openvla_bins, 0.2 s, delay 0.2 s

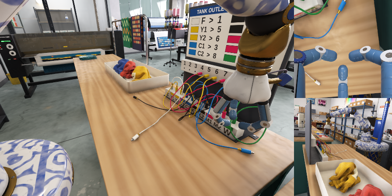R 225 67 375, 7 84 54, -35 52 -77, 24, tips 0 -20 133, 17 10 132, -17 10 132. Base. Camera 1190, -3 -90 -44

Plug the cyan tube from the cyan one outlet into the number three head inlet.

143 138 140 127 127 128 42 128 128 128 128 128 128 128 128 128 128 128 128
